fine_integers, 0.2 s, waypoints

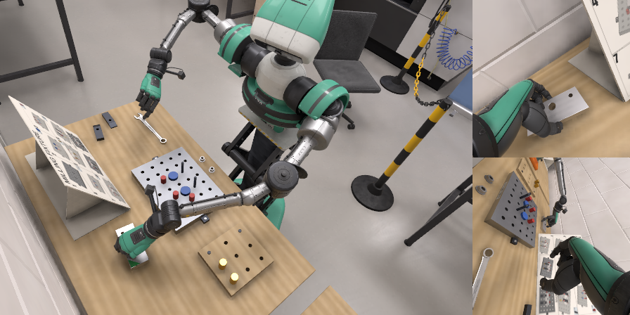R 444 -263 159, 57 -3 -82, 36 90 22, 32, tips 15 14 124, 15 79 125, 6 44 74, -10 40 67, -22 39 60. L 716 113 20, -1 -21 -98, -99 14 -3, 33, tips 15 -12 124, 15 -77 125, 7 -44 69, -10 -40 61, -21 -40 56. Base. Camera 850 564 970, -51 -43 -75, -75 64 14
44417,-26308,15885,5650,24783,1393,3224,1523,1399,12409,1537,7892,12544,601,4353,7445,-999,4029,6658,-2157,3940,5994,71601,11266,1962,19524,-22599,2405,3328,1502,-1231,12441,1516,-7710,12526,653,-4408,6922,-958,-4016,6145,-2067,-3952,5552,0,0,0

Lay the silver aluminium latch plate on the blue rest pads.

44383,-26302,15903,5650,24779,1393,3223,1529,1401,12409,1534,7903,12543,600,4422,7454,-1005,4031,6662,-2138,3941,6006,70839,10954,3773,19526,-22607,2423,1883,1692,-4008,11934,1805,-5030,11835,653,-4408,6625,-958,-4014,5853,-2070,-3939,5357,14,7,2
